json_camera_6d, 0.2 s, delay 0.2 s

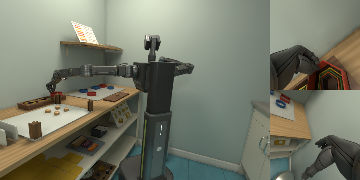R 227 -172 1677, -6 97 21, -45 -22 87, 81, tips 13 -10 103, 18 89 104, 3 90 105, -11 90 102, -24 88 86. L -736 17 1278, -11 97 24, 94 18 -29, 0, tips 12 -35 104, 21 -43 104, 5 -44 106, -9 -36 47, -18 -35 43. Base. Camera 406, 6 -97 -22
{"right": {"position": [0.227, -0.172, 1.677], "rotation": [-0.892, 0.043, -0.450, -0.448, -0.218, 0.867], "gripper": 0.081, "thumb": [0.013, -0.010, 0.103], "index": [0.018, 0.089, 0.104], "middle": [0.003, 0.090, 0.105], "ring": [-0.011, 0.090, 0.102], "little": [-0.024, 0.088, 0.086]}, "left": {"position": [-0.736, 0.017, 1.278], "rotation": [0.322, -0.192, 0.927, 0.941, 0.176, -0.290], "gripper": 0.000, "thumb": [0.012, -0.035, 0.104], "index": [0.021, -0.043, 0.104], "middle": [0.005, -0.044, 0.106], "ring": [-0.009, -0.036, 0.047], "little": [-0.018, -0.035, 0.043]}, "base": [0.000, 0.000, 0.000]}

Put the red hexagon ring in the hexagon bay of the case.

{"right": {"position": [0.227, -0.172, 1.677], "rotation": [-0.892, 0.041, -0.450, -0.448, -0.217, 0.867], "gripper": 0.081, "thumb": [0.013, -0.010, 0.103], "index": [0.018, 0.089, 0.104], "middle": [0.003, 0.090, 0.105], "ring": [-0.011, 0.090, 0.102], "little": [-0.024, 0.088, 0.086]}, "left": {"position": [-0.737, 0.029, 1.281], "rotation": [0.322, -0.192, 0.927, 0.941, 0.175, -0.290], "gripper": 0.000, "thumb": [0.018, -0.066, 0.086], "index": [0.016, -0.030, 0.097], "middle": [0.004, -0.027, 0.095], "ring": [-0.009, -0.036, 0.047], "little": [-0.018, -0.035, 0.043]}, "base": [0.000, 0.000, 0.000]}
